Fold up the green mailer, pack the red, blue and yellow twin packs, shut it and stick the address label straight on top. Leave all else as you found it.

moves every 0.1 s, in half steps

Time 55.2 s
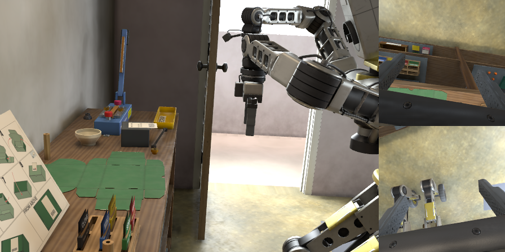C514 R553555635500600500508500600110e618501667 L543573536500600500492500400110e563530467

hold
B503500497
B512500490
B524500479
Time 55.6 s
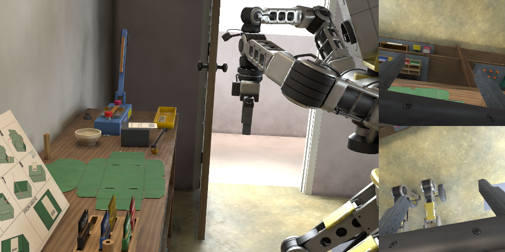C514 R553555636500600500509500600110e617501668 L541572537500600500491500400110e560530468

B536499469
R499502502 B545498460
B553498453
L499500502 B560497448
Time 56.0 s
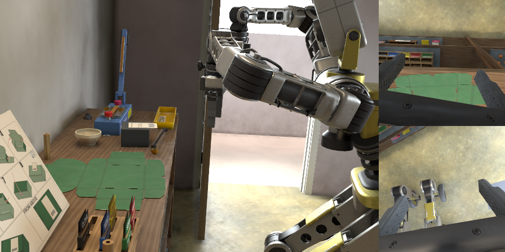C514 R542555651500600500523500597110e612501673 L518573554500600500478500403110e532530481

B564497444
B565496442
R502500501 L502500501 B564496443
B562497446
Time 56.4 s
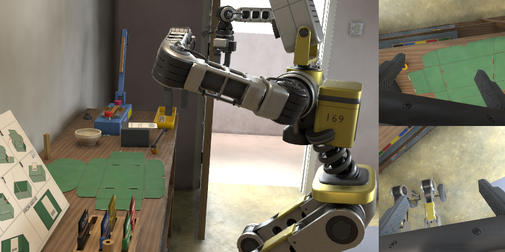C514 R533555669500600500537500593110e604502681 L494573577500600500463500407110e493529506

B557498450
L500500500 B549498456
B540498463
B530499473
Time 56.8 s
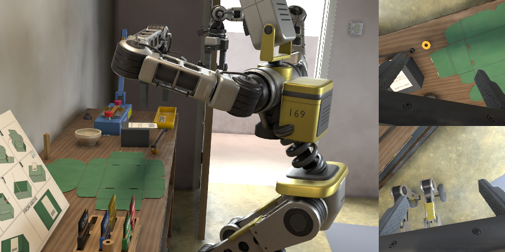C514 R527555687500600500550500586110e600502688 L475573602500600500450500413110e465530530

B519500483
R500498497 L501500496 B508500494
R500498497 B501500505
L501498498 B499500517
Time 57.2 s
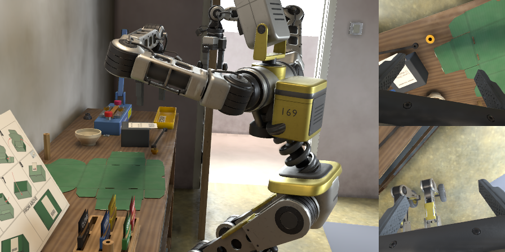C514 R525555689500600500551500586110e598501690 L472573604500600500449500414110e459530535

B499500530
R497500500 L498500499 B500500541
R498500499 B500500551
B500500560
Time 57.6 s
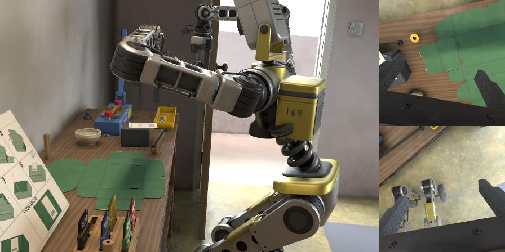C514 R511555682500600500539500592110e585501692 L470573591500600500461500408110e466530522

B500500568
R498500499 B500500573
B500500576
L501500498 B500500577
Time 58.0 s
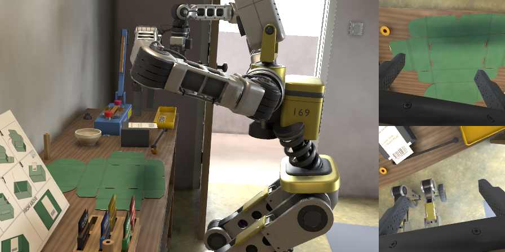C514 R490555666500600500518500598110e560501692 L470573568500600500483500402110e481530501

B500500576
B500500573
B500500569
B499500562
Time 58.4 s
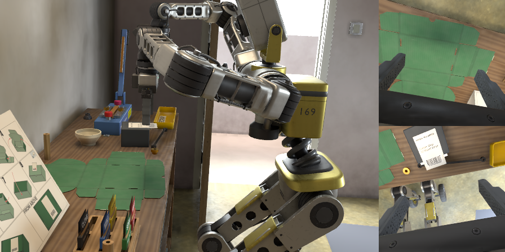C514 R475555649500600500498500600110e535501687 L475573549500600500502500400110e501530483

B499500554
R502500501 L499500502 B500500544
B500500533
R500500503 B500500521
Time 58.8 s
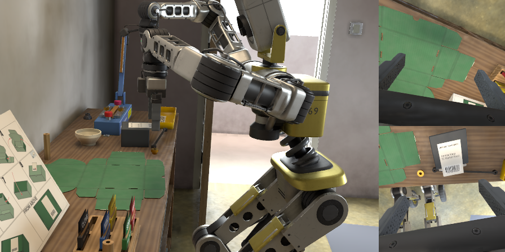C514 R466555635500600500484500599110e521501681 L480573536500600500516500401110e515530474

B500500509
R500500503 L499500502
L499500502
hold
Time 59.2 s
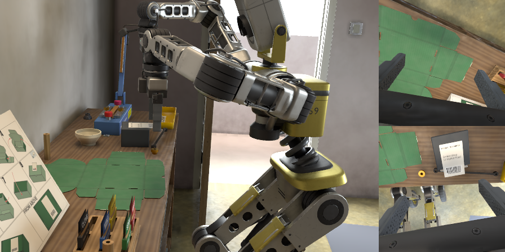C514 R466555634500600500483500599110e520501681 L481573535500600500517500402110e517530473

hold
R500472500
R500442500
R500428500
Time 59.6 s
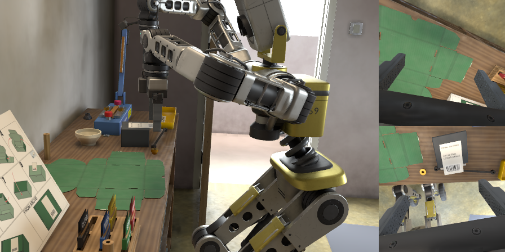C514 R466547634500600500483500599110e521500680 L481573535500600500517500402110e517530473

R500436500
R500460500
hold
hold
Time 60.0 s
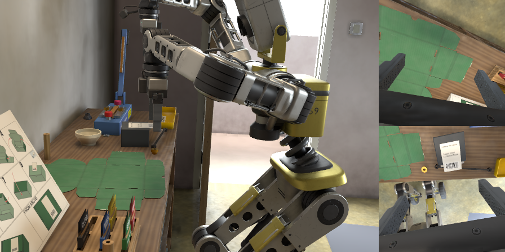C514 R466540634500600500483500599110e522497677 L481573535500600500517500402110e517530473

hold
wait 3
R500502500500502500500
R500502500500504500500
R502504501502506501500e498506506
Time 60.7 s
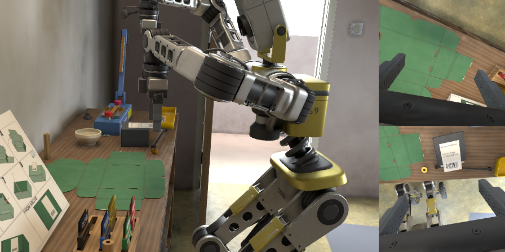C514 R466540634500600500484500599110e522497677 L481573535500600500517500402110e517530473

R500504503502508501500e497510508
R500506503500510503500e497510510
R500506503500512503500
R499508504502514504500e497512510
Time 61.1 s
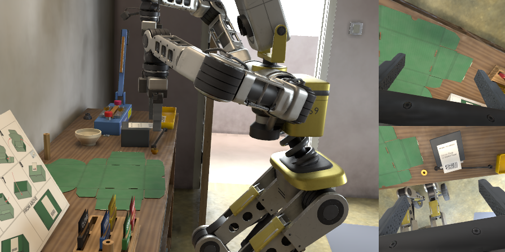C514 R466542634498600501493499600110e521499679 L481573535500600500517500402110e517530473

R499508504502516504500e495518514
R501508506501518506500e495518516
R501508506501520506500e497518518
R500510507500524507500e495520516
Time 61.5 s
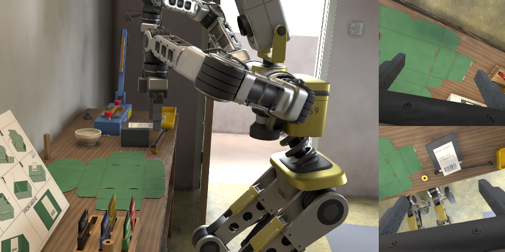C514 R466544636494600503508498600110e520503682 L481573535500600500517500402110e517530473

R498510506498526509500e497522518
R500510507498528509500e497524518
R498508509497530510500e496526519
R497508510498532513500e497528520
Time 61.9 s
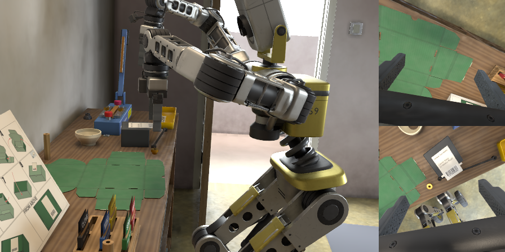C514 R465546637487599503529501596110e520508687 L481573535500600500517500402110e517530473

R496506512497534515500e499530522
R496506512494538515500e501532523
R495504514493540517500e502532521
R495504514490542520500e503536522
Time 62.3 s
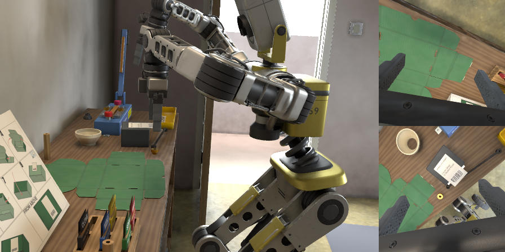C514 R464547640476597504555510583110e520515691 L481573535500600500517500402110e517530473

R494502515487546521500e505538524
R494498518486548522500e508538523
R495496521482550524500e511540523
R495494524478554526500e512544524
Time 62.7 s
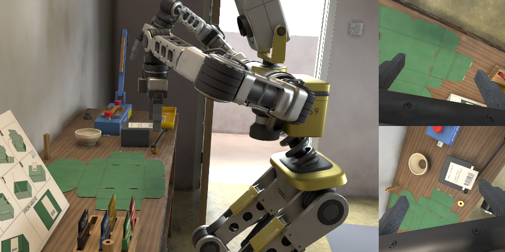C514 R463546644460592504577531556110e521523696 L481573535500600500517500402110e517530473

R494492528477556528500e513542522
R496490529473558530500e516546522
R498486533469560532500e517548520
R500484537465560534500e524544518
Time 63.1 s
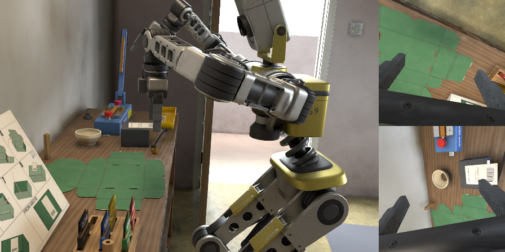C514 R462544651443582507582557510110e525533701 L481573535500600500517500402110e517530473

R502482541464562536500e525542516
R505478544460564538500e525546516
R509478549456564540500
R513480549459556539500
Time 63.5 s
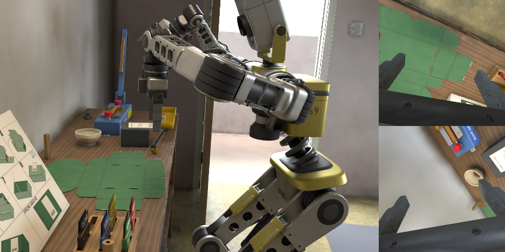C514 R464539661426566515554571456110e531543705 L481573535500600500517500402110e517530473

R512498534477522515500
R508520513498484489500
R504532501505462479500
R503534492504456481500e506538499 Le501500498
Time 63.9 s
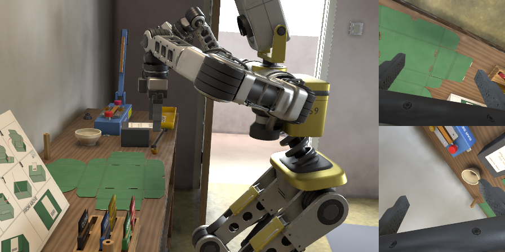C514 R466543664429570504563566460110e536551706 L481573535500600500517500402110e517530473

R501530486503452485500e497542498
R499528474501444488500e494542495
R498524466499442492500e489538494
R497518460497442498500e482538491
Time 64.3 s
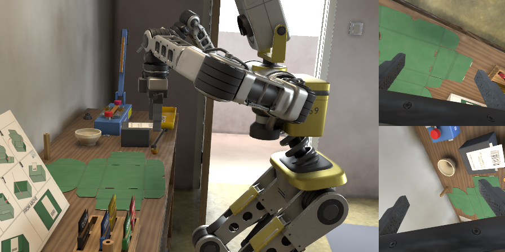C514 R465549658438575477578561489110e535560705 L481573535500600500517500402110e517530473

R496512455498442503500e474538488
R498506449497440508500e472534487
R498500442494438511500e466530485
R498494439494436515500e465528484
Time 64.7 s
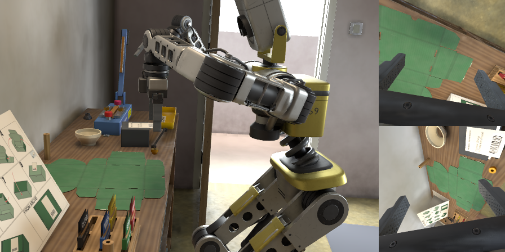C514 R465550646451570449571567522110e529567703 L481573535500600500517500402110e517530473

R500488436493436520500e461524482
R503482432492438524500e457520478
R504476431491438526500e452512477
R508472432491438528500
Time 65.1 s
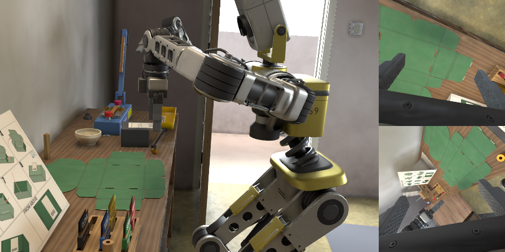C514 R465546633467561428546577544110e519571698 L481573535500600500517500402110e517530473

R512468429492440531500
R515466432491442533500e450494473
R517464433491444533500e453490473
R520460435491446533500e451484472
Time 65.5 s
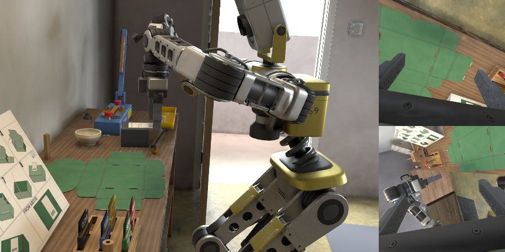C514 R469539619489550414505587550110e508570692 L481573535500600500517500402110e517529473

R511482438496458522500e454482471
R491524441509476502500e457490468
R480554443521490488500e457492464
R480562443528496486500e457490461
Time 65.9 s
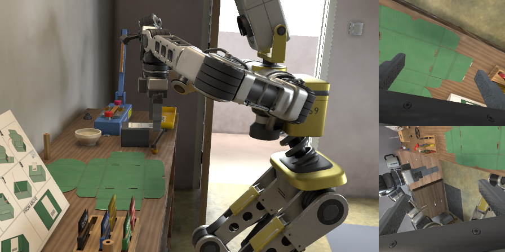C514 R468542605506555416489584554110e498567685 L481573535500600500517500402110e517530473

R485560447529496487500e458488459
R487560451530496490500e463484463
R490558456530496493500e466480462
R492554460531498495500e470480466
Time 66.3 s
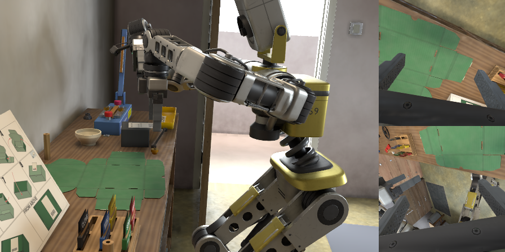C514 R465557593514573433493568573110e490563676 L481573535500600500517500402110e517530473

R494552464531498498500e472478464
R495550469532498501500e473478463
R493546475532498501500e476476465
R494542481530500503500e479474467
